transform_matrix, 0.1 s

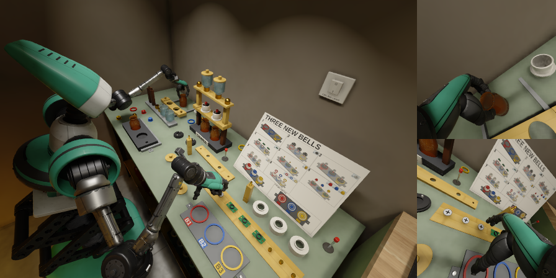R 454 -424 831, -1 1 -100, 98 -19 -1, 96, tips 15 -12 123, 24 105 124, 6 106 125, -10 40 66, -22 39 59. L 777 335 840, 0 0 -100, -100 -1 0, 35, tips 15 -21 124, 23 -70 125, 6 -71 125, -10 -40 63, -21 -39 57. Base. Camera 172 -760 1443, 48 62 -62, 81 -59 4
right matrix: 0.190 0.982 -0.010 0.454 0.982 -0.189 0.005 -0.424 0.003 -0.011 -1.000 0.831; gripper: 0.096; thumb: 0.015 -0.012 0.123; index: 0.024 0.105 0.124; middle: 0.006 0.106 0.125; ring: -0.010 0.040 0.066; little: -0.022 0.039 0.059
left matrix: 0.009 -1.000 0.001 0.777 -1.000 -0.009 0.002 0.335 -0.002 -0.001 -1.000 0.840; gripper: 0.035; thumb: 0.015 -0.021 0.124; index: 0.023 -0.070 0.125; middle: 0.006 -0.071 0.125; ring: -0.010 -0.040 0.063; little: -0.021 -0.039 0.057
base: 0.000 0.000 0.000

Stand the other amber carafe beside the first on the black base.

right matrix: 0.190 0.982 -0.010 0.455 0.982 -0.189 0.005 -0.424 0.003 -0.011 -1.000 0.831; index: 0.023 0.106 0.124
left matrix: 0.005 -1.000 0.001 0.777 -1.000 -0.005 0.002 0.335 -0.002 -0.001 -1.000 0.843; gripper: 0.020; thumb: 0.016 -0.033 0.122; index: 0.023 -0.064 0.124; middle: 0.006 -0.066 0.124; ring: -0.010 -0.040 0.061; little: -0.020 -0.039 0.055
